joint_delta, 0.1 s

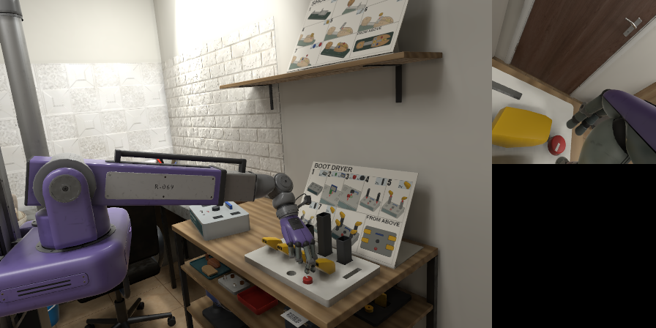R joints -11 77 77 -36 -85 105, 601 -10 72, 0 0 -100, 2 -100 0, 39, tips 15 21 122, 24 75 123, 6 75 123, -9 31 78, -18 32 70. Torso joints 697. Camera 237 -779 529, 27 94 -19, 95 -29 -9

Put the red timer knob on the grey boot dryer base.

R507489506495503516500t500500500i500500500m500500500r500500499l500500500
